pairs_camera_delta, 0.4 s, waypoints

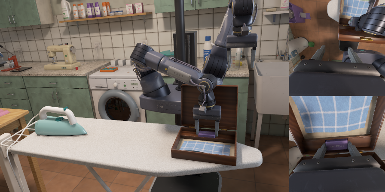R 273 158 1020, 9 93 34, -94 -4 35, 69. L 396 -129 962, 10 94 34, -93 -3 36, 76. Base. Camera 1436, -10 -94 -34

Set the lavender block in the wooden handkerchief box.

R: position x=-2 y=-12 z=-6 rotation rx=+0.0 ry=+0.0 rz=-0.1 grip=+15 | L: position x=+0 y=+0 z=+0 | base forward=+0 left=+0 turn_left=+0.0
